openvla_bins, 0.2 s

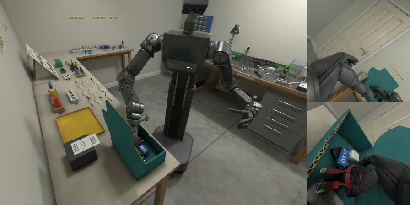R -117 228 696, -35 84 43, 25 52 -82, 65, tips 12 -2 105, 20 75 105, 5 76 105, -8 36 47, -18 35 43. L 407 68 701, -99 -9 -13, -5 -60 80, 81, tips 13 10 103, 18 -89 104, 3 -89 105, -11 -90 102, -24 -88 86. Base. Camera 627, 4 -82 -57

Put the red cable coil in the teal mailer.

128 128 128 128 128 128 159 128 128 128 128 128 128 128 128 128 128 128 128 128 128 128 128 128 128 128 128 128 255 128 128 128 128 128 128 128 128 128 128 128 128 128 128 128 128 128 128
